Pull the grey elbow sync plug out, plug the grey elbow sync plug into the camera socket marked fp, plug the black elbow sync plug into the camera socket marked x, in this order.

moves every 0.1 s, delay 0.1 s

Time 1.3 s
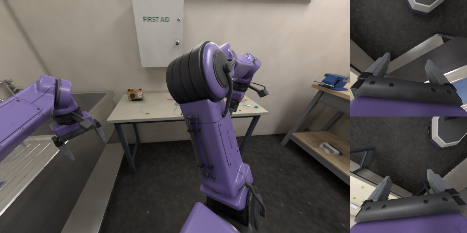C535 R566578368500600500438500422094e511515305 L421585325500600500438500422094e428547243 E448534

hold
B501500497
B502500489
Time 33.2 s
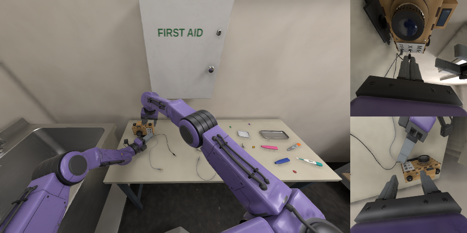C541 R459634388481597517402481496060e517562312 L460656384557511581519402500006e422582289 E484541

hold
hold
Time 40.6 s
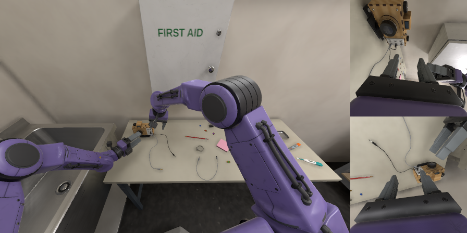C541 R474625373481597517402481496060e527533302 L447639368557511581519402500050e409560283 E484541

hold
hold
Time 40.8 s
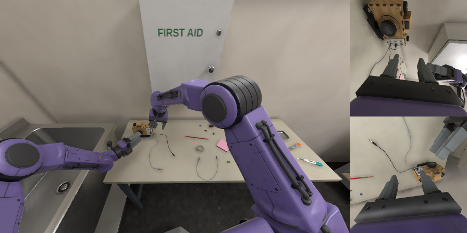C541 R474625373481597517402481496060e527533302 L447639368557511581519402500050e409560283 E484541

L500499500
hold
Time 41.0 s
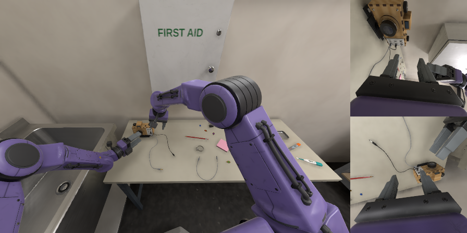C541 R474625373481597517402481496060e527533302 L447639368557511581519402500050e409560283 E484541

hold
hold
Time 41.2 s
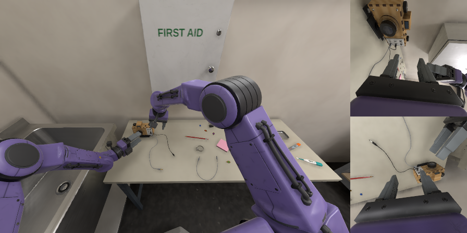C541 R474625373481597517402481496060e527533302 L447639368557511581519402500050e409560283 E484541

hold
hold
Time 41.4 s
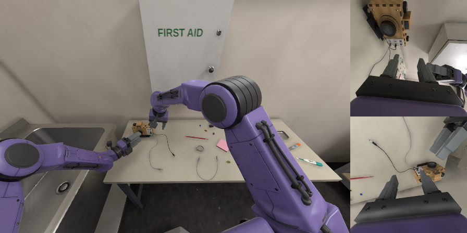C541 R474625373481597517402481496060e527533302 L447639368557511581519402500050e409560283 E484541

hold
hold
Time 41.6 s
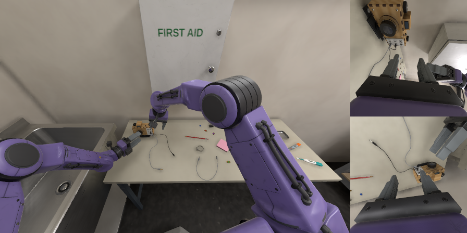C541 R474625373481597517402481496060e527533302 L447639368557511581519402500050e409560283 E484541

done
